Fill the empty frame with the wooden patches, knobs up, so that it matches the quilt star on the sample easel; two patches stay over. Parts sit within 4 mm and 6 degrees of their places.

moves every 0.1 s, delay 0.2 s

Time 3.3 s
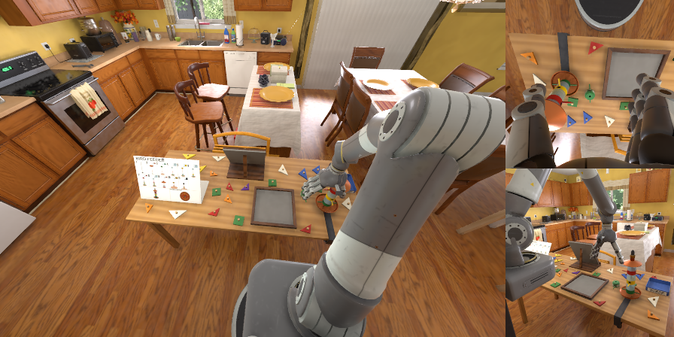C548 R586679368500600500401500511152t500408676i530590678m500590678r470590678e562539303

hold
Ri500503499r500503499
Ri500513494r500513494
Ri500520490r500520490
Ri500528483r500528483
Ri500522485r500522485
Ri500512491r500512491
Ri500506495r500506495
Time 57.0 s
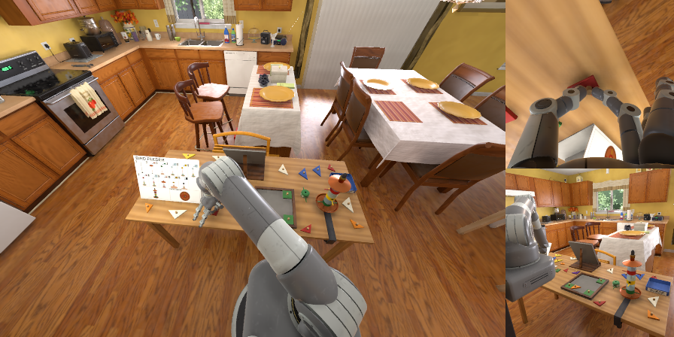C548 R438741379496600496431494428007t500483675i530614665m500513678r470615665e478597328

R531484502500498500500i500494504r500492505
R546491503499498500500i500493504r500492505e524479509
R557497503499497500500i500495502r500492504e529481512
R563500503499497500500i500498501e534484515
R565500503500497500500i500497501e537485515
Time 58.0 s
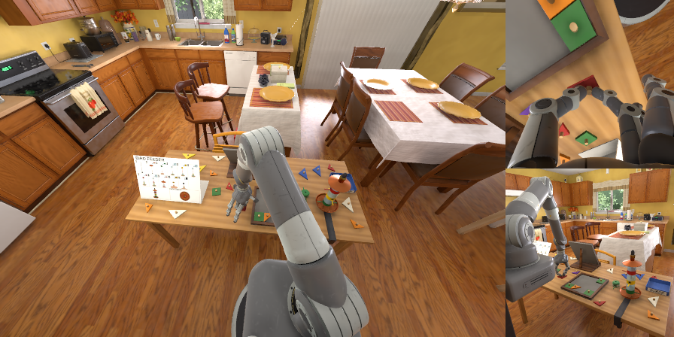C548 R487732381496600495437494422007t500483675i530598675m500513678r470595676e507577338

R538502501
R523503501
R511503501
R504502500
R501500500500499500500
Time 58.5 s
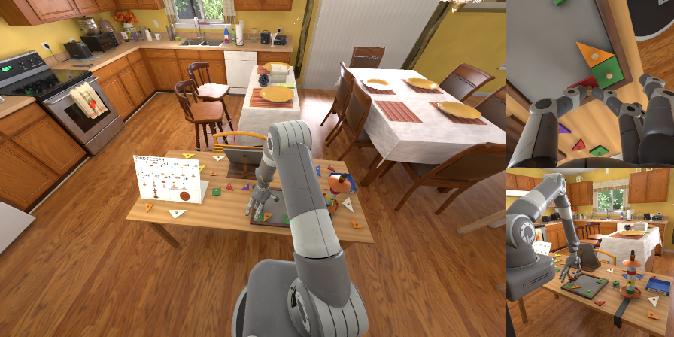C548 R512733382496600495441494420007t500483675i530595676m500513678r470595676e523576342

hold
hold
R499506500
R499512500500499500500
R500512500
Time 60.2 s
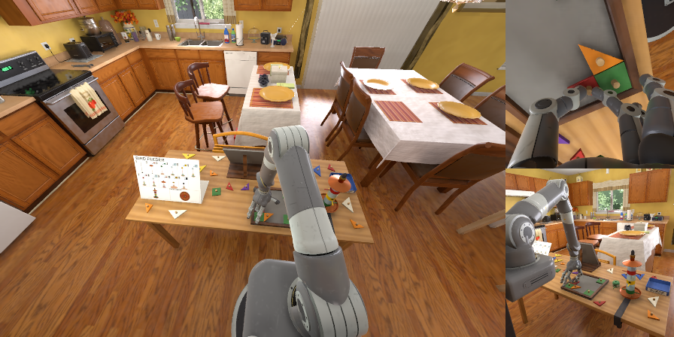C548 R513741382496600496443494418007t500483675i530595676m500513678r470595676e524582345

Rt500498500m500502500
Rt500496500m500503500
Rt500496500m500503500
Ri500502499m500503500r500502499
Rt500499500i500514493m500503500r500515492
R500499500t500498500i500517491m500504500r500517491
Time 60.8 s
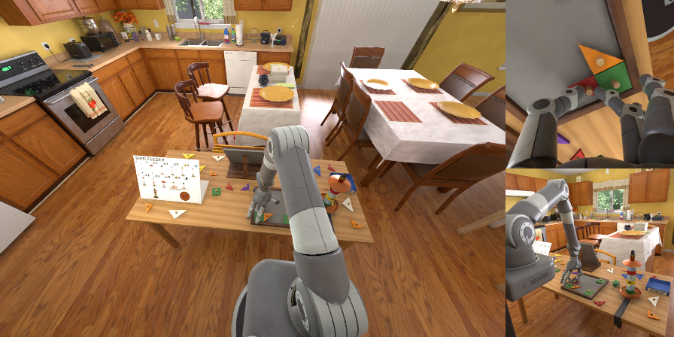C548 R513741382496600496443494418015t500479676i530595676m500517678r470595676e524582345

R500493500t500498500i500520488r500516490e497495497
R500486500i500517488r500515490e498489494
R500474499i500512491r500513491e500481490
R501464499i500507494r500509493e501473485
R501454500i500504497r500504496e502467480
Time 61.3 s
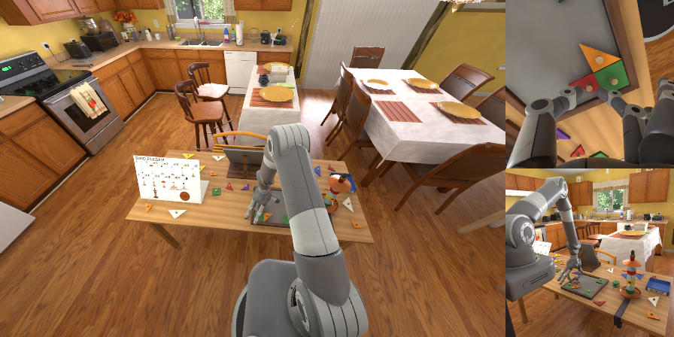C548 R513737382496600496443494418022t500476676i530619662m500522679r470618663e524579344

R500449500499500500500r500503497e503464476
R500445500r500504496e503464472
R500443500r500503497e503465470
R500443500
R501446501499501500500
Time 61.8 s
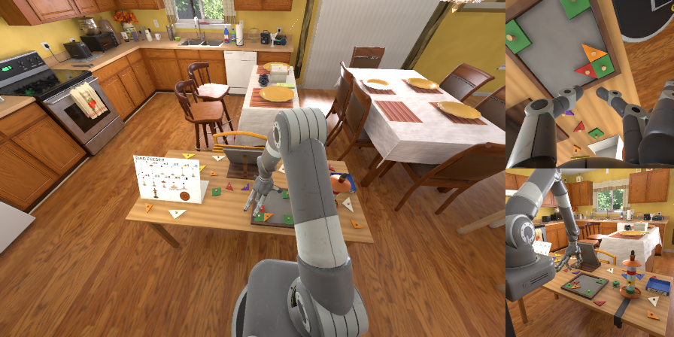C548 R513709382496600496443494418023t500476676i530625657m500522679r470621660e525561332

R507452503499506500500r500503497
R515459507499512500500
R526470513500521500500r500503497
R536482519500530500500r500503497
R543492524500537500500r500503497e505504506
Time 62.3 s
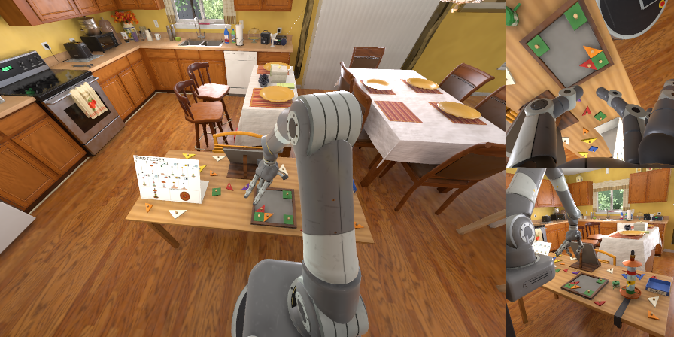C548 R517683384495600497432494427023t500476676i530625657m500522679r470619662e529546317

R545498527500540501500r500507494e503509512
R545500529501541500500
R545500531501541499500r500508493
R545500531502541499500r500503497
R544500531502541500500
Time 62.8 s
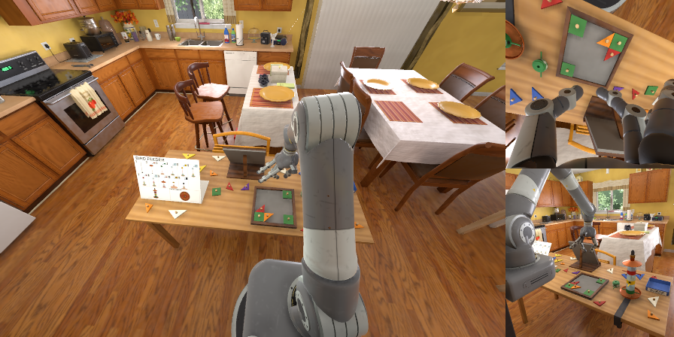C548 R541680398494600501401494491023t500476676i530625657m500522679r470623659e532548320

R544500531502541499500
R545500531501541499500
R545500530501541499500e500526523
R546500528501541498500e500528523
R546500526501540498500e504530522
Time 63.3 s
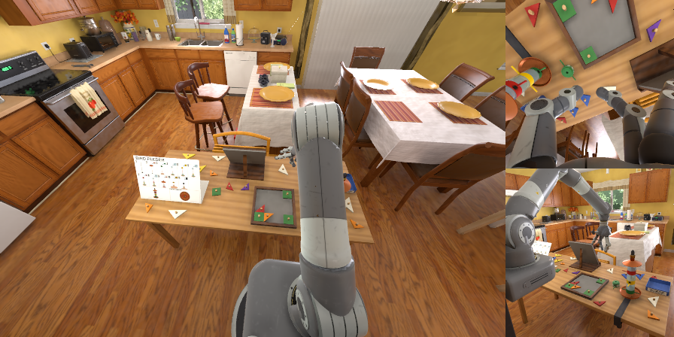C548 R566680416498600506425495565023t500476676i530625657m500522679r470625657e535559331

R548501523502540498500e509532522
R550501520502541498500
R552500515501541499500
R553500509501541499500
R555501503500541498500
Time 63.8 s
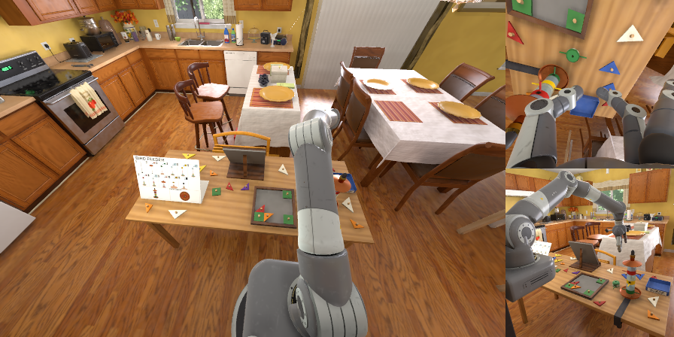C548 R593680428506600505494495600023t500476676i530625657m500522679r470625657e538576344

R553500495500541498500
R552500488500541499500
R550500481500540499500
R548500475500541499500e526516501
R545500470500541499500e523512499
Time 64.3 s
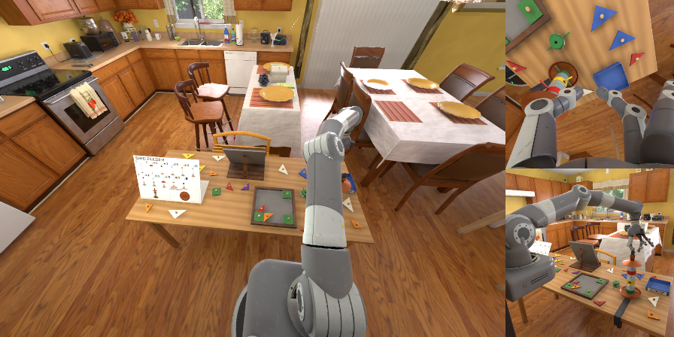C548 R622680426510599497567496574023t500476676i530625657m500522679r470625657e555593350

R542501466499541499500e523510497
R539503463499541500500
R537508461499540500500
R533519461499537500500
R527530466499533500500
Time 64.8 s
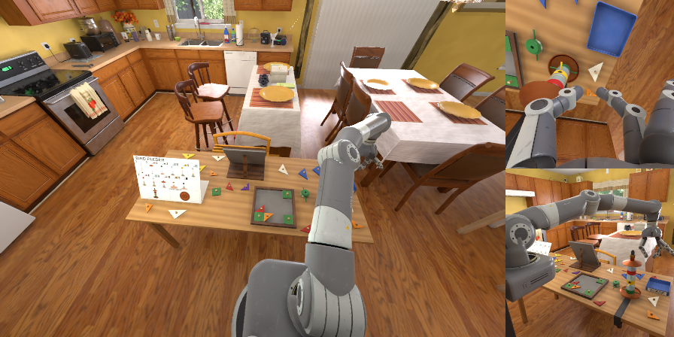C548 R645681408505599489600495504023t500476676i530625657m500522679r470625657e568600349

R519540475499524500500
R512548484500515500500
R506554492500507500500e506531501
R502556497e504534501
R500555500500500499500
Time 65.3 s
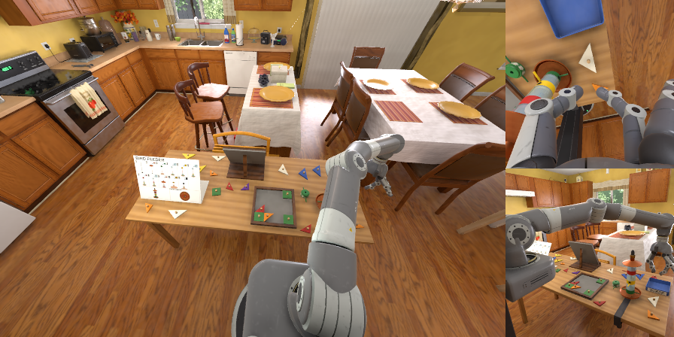C548 R656698394499599487591496458023t500476676i530625657m500522679r470625657e578609348

R500553501
R500547500
R500541501
R500530501
R499519501
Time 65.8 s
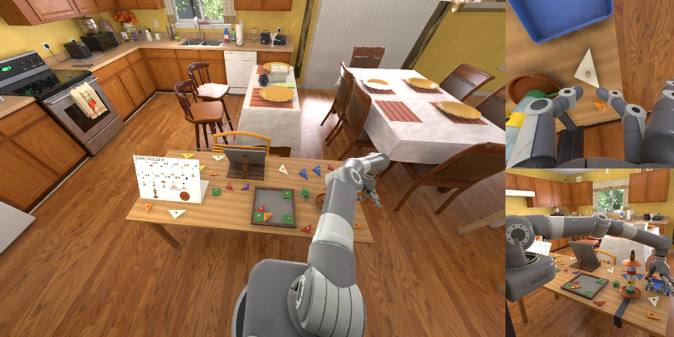C548 R657730393498599486590495456023t500476676i530625657m500522679r470625657e582628346

R500508500
R500502500
hold
hold
R500506500
R499513500
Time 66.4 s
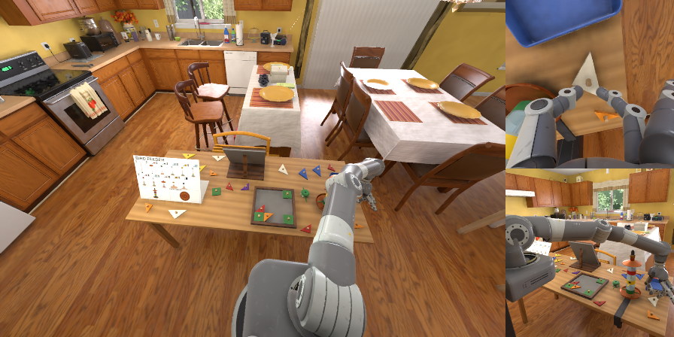C548 R657737393499599487590495456023t500476676i530625657m500522679r470625657e585634345

R500514500
R500511500t500504500m500495499
R500507500t500505500m500494499
R500504500m500494500
Rt500505500m500495500
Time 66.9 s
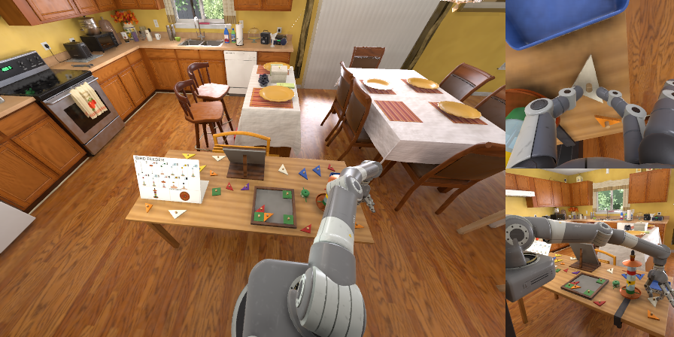C548 R657742393499599487590495457021t500477676i530625657m500521678r470625657e586638343

Rt500505500m500495500
Rm500495500
Rt500502499m500495498r500499501
Rt500505497i500497503m500490495r500494505
Rt500509495i500492506m500484492r500493506
